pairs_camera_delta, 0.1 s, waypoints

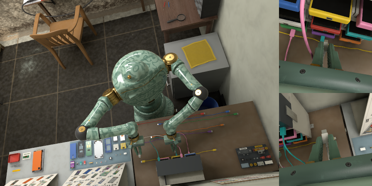R -4 398 1334, 23 86 45, -97 20 12, 14. L 247 399 1414, 22 87 44, -97 19 11, 11. Base. Camera 1577, -18 -37 -91

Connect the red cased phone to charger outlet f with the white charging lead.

R: position x=+0 y=+0 z=+0 rotation rx=+0.1 ry=+0.3 rz=+0.6 grip=-14 | L: position x=+8 y=+15 z=-6 grip=-11 | base forward=+0 left=+0 turn_left=+0.0
